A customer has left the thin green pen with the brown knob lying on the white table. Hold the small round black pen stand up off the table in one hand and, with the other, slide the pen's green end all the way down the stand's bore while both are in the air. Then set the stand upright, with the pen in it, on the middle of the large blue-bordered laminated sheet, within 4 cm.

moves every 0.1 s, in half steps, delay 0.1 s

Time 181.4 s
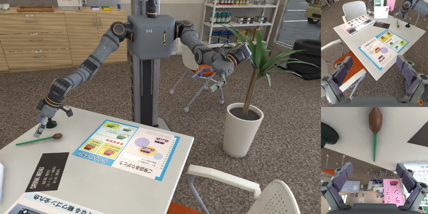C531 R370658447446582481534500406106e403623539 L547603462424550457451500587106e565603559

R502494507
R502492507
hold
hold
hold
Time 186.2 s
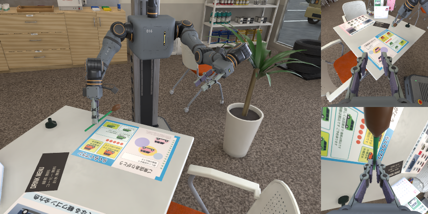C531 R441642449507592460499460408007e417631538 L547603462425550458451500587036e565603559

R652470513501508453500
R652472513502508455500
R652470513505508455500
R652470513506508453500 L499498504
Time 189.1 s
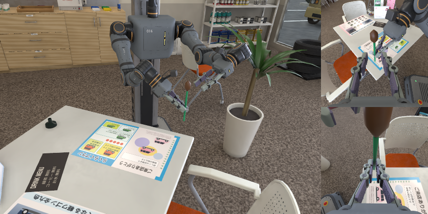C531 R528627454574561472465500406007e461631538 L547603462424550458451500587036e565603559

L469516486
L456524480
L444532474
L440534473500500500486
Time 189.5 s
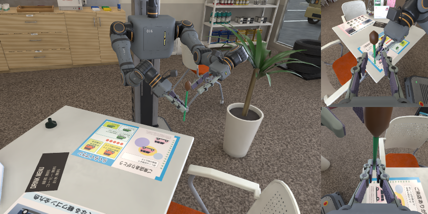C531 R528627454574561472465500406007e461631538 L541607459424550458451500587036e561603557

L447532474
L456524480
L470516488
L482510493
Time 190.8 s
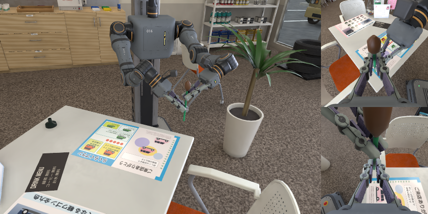C531 R528627454574561472465500406007e461631538 L532612454424550458451500587007e557601556

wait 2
R500498503500500500540
R500498503500500500540
R500498503500500500540
R500498503500500500540
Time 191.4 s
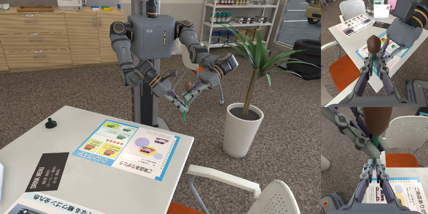C531 R528627455574561472465500406013e461631538 L532612454424550458451499587006e557601556

R499498501500500500535
hold
hold
hold
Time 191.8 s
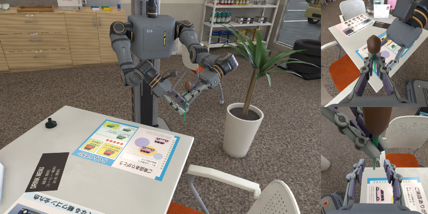C531 R528627454574561472465500406053e461630538 L532612454424550458451499587006e557601556

R496494504
R487486507
R468476513499502501500
R444468518499502504500
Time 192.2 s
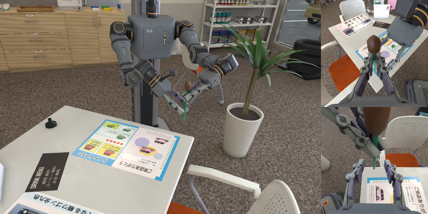C531 R527626455574561472465500406053e460631538 L532612454424550458451499587006e557601556

R415470521496502510500
R391480520493502518500
R373496516492504528500
R362514511491504536500
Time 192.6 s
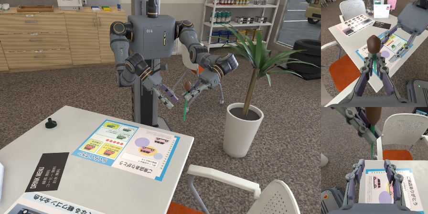C531 R511622458568566469463494407053e451633537 L532612454424550458451499587006e557601556

R356526508491504541500
R352532507489502545500
R350534505491502547500
R349534507491500550500
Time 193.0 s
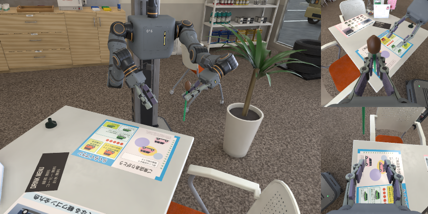C531 R485627459548579463465479409053e437635538 L532612454424550458451499587006e557601556

R349534507494498550500
R350534508495496551500
R350534508497494552500
R350534508497492552500
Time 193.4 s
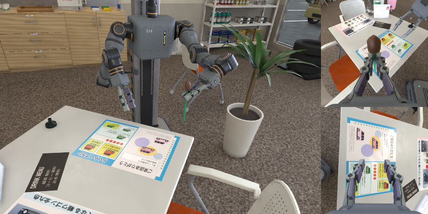C531 R464632460529587461473468409053e422634539 L532612454424550458451499587006e557601556

R352532507498490554500
R353530508499490552500
R356530508501490551500
R356530508504488551500
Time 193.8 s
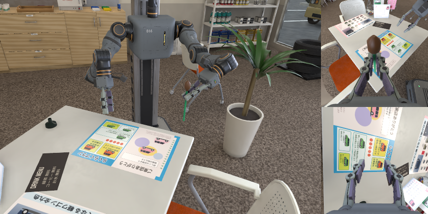C531 R441638461506592461488462408053e408631543 L532612454424550458451499587006e557601556

R359528508504486551500
R362528508506486551500
R364528508506486551500
R366528509508486549500
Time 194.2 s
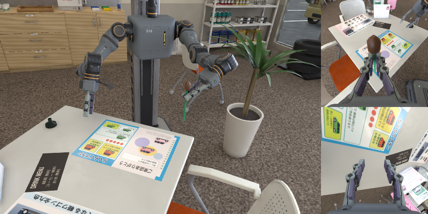C531 R416644462481591464508465407053e396627548 L532612454424550458451499587006e557601556

R367526508509484548500
R369524509509482548500
R369524509511482547500
R371524509511482547500
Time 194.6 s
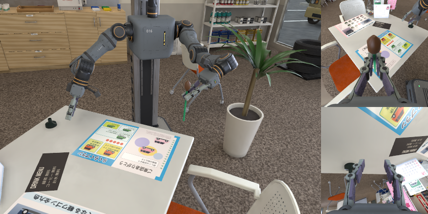C531 R395648463461586466525474407053e386621554 L532612454424550458451499587006e557601556

R371522509513482546500
R374522509513482546500
R381520508513482544500
R394520509512484539500
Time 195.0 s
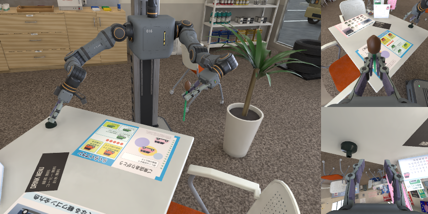C531 R377652463446577467538488408053e380615559 L532612454424550458451499587006e557601556

R414516508510486532500
R438510507507490524500
R463504506506494514500
hold
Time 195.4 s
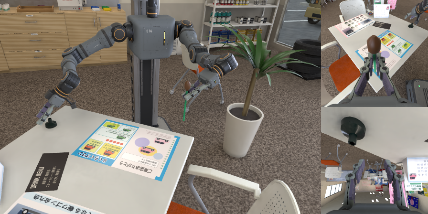C531 R364655464436570468545500411053e377612561 L532612454424550458451499587006e557600556

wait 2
R500496503
hold
R501496504
R507496513499502501500
R517496522499506501500
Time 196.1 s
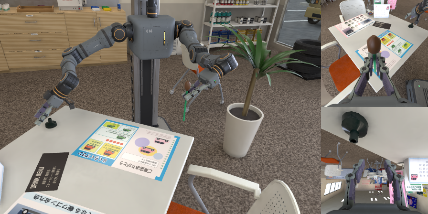C531 R364655464436570468545500411053e377612561 L532612454424550458451499587006e557600556

R533496540499514501500
R548496557500520500500
R556500571500524500500
R556504577500526500500
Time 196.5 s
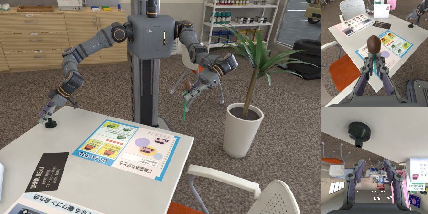C531 R371655471433569473537500407053e377613562 L532612454424550458451499587006e557600556

R538514564500524500500
R515524548501520501500
R486536526
R469542509501508501480
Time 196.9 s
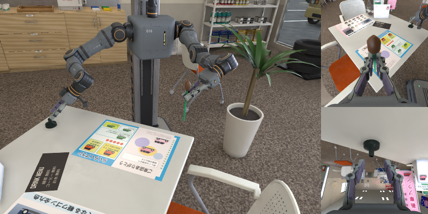C531 R375658480430569481526500404053e379618564 L532612454424550458451499587006e557600556

R465538499
R469530498
R479518499
R487508499
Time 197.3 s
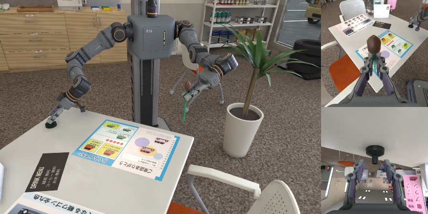C531 R370664479430569482525500403041e380619565 L532612454424550458451499587006e557600556

hold
R499498501
hold
R500498503499500499468
hold
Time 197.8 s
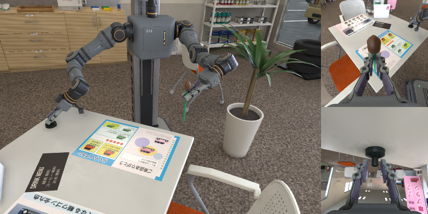C531 R369665479430569482525500403033e379619565 L532612454424550458451499587006e557600556

hold
hold
hold
hold
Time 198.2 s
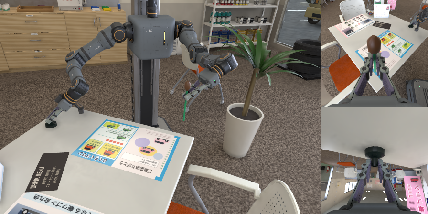C531 R369665479430569482525500403017e379619565 L532612454424550458451499587006e557600556

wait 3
R501496504
R503494506
hold
hold
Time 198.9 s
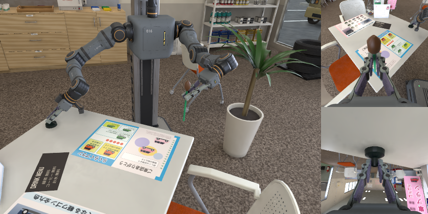C531 R369665479430569482525500403017e379618565 L532612454424550458451499587006e557600556

hold
R500486503
R501474501
R506452503500498500500
R513436501500494500500
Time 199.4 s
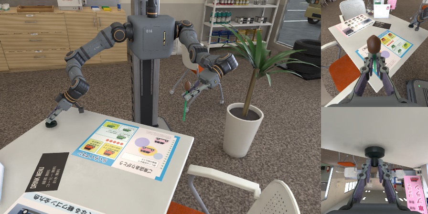C531 R369663479430569482525500403017e378616564 L532612454424550458451499587006e557600556

R528430500500486500500
R548434496500476500500
R571450493500466500500
R588464490500458500500
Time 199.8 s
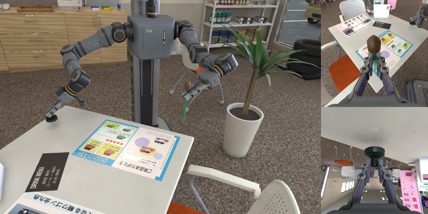C531 R374653478432569476533499406017e373605563 L532612454424550458451499587006e557600556

R599476487500452500500
R604482487500450500500
R606484486500448500500
R607484487500448500500
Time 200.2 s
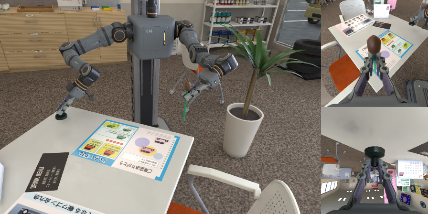C531 R390649475440569460556500417017e375608563 L532612454424550458451499587006e557600556

R607484484499448501500
R609486486499448501500
R609488486499448499500
R607488487499450499500
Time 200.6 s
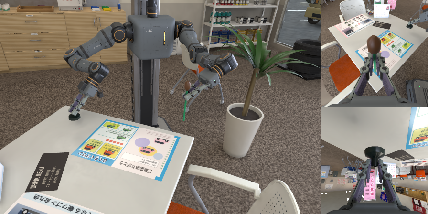C531 R407647472454569444577500437017e380621565 L532612454424550458451499587006e557600556

R607488487499450499500
R607488487500448500500
R607490487499448501500
R610492487499448501500
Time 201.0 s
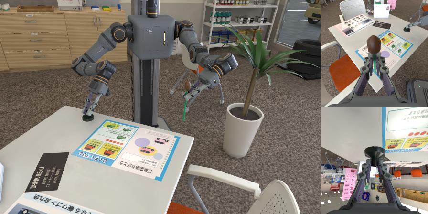C531 R424646470472570434592500461017e390632565 L532612454424550458451499587006e557600556

R610492487499448499500
R610494487499448499500
R609494488499448499500
R609496488499448499500
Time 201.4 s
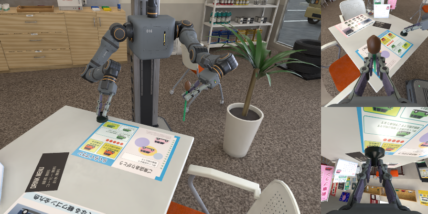C531 R441645467491569429599500488017e403643565 L532612454424550458451499587006e557600556

R609496488499448499500
R609498488500448500500
R610500490500448500500
R609502491500448500500
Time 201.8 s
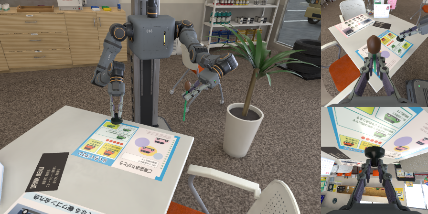C531 R461646464514569429598500520017e417649564 L532612454424550458451499587006e557601556

R609502491499448499500
R609502491499448499500
R609504491499448499500
R609504491500448500500
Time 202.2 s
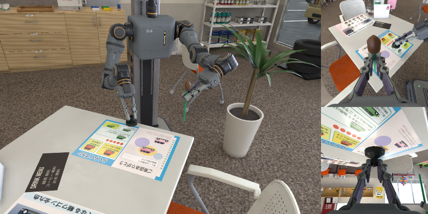C531 R478646462534569436588500547017e430650561 L532612454424550458451499587006e557601556

R607506490500450500500
R607506490501450499500
R606508491501450499500
R607508493501448499500
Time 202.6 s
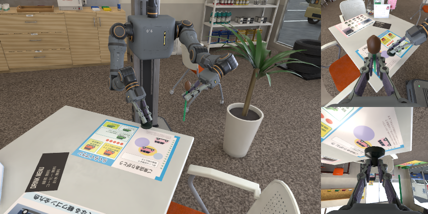C531 R494648460548569447574500567017e442648556 L532612454424550458451499587006e557601556

R606508494500448500500
R605508493499448499500
R600506491499452499500
R596504490500460500500
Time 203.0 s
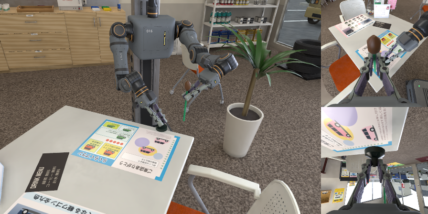C531 R511649458562569463552500586017e453643549 L532612454424550458451499587006e557601556

R586496489500470500500
R576488487500480500500
R558482486
R542480488
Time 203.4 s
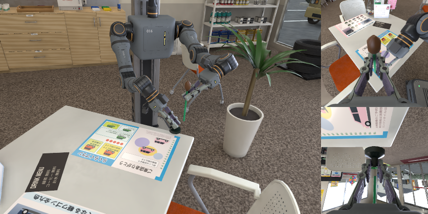C531 R526649455567569474535501594017e461636543 L532612454424550458451499587006e557601556

R525482491
R513486496
R504488499
hold
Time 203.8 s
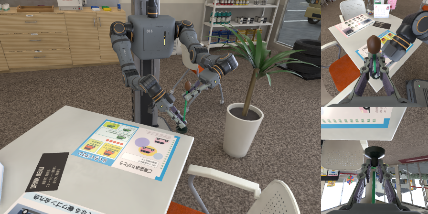C531 R530646454567569474535501594017e463633541 L532612454424550458451499587006e557601556

hold
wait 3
R499498501
R499500501
hold
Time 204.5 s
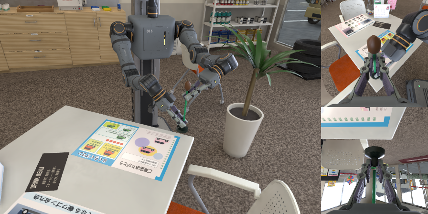C531 R530646454567569474536500593017e463633541 L532612454424550458451499587006e557601556

hold
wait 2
L497500506
L496502504
L494504506
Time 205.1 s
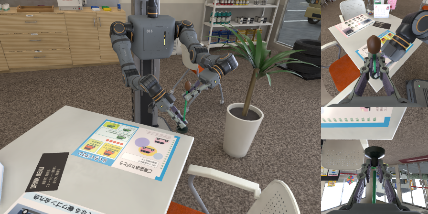C531 R530647454567569474536500593017e463633541 L532612454424550458451499587006e557601556

L493504504
L494506506
L496508504
L497512506
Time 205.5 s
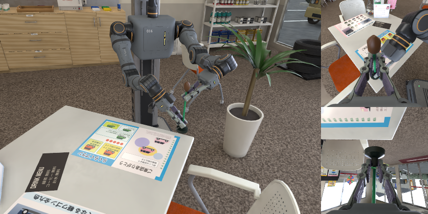C531 R530647454567569474536500593017e463633541 L531613454424550458451499587006e556602556

L499512504
L499514504
L499512504
L499512504
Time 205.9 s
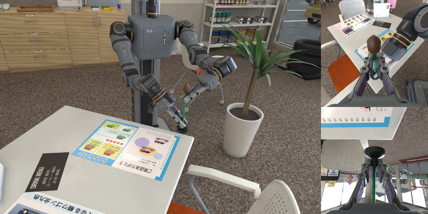C531 R530647454567569474536500593017e463633541 L531616454424550458451499587006e556603556

L499512504
L499512504
L500512506
L500512506
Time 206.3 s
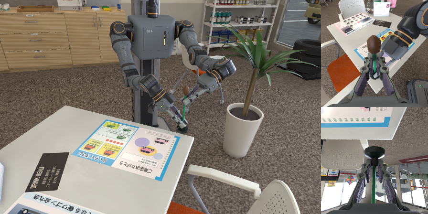C531 R530647454567569474536500593017e463633541 L531618454424550458451499587006e556604556

L500512506
L499512504
L499512504
L499510504
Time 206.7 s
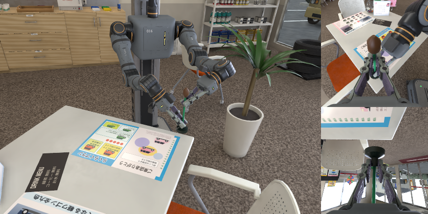C531 R530647454567569474536500593017e463633541 L531621454424550458451499587006e556605557

L499508504
L499506504
L499504504
L499504504
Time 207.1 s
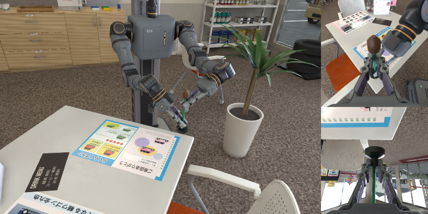C531 R530647454567569474536500593017e463633541 L531622454424550458451499587006e556605557

L499504504
L499504504
L500504506
L500504506
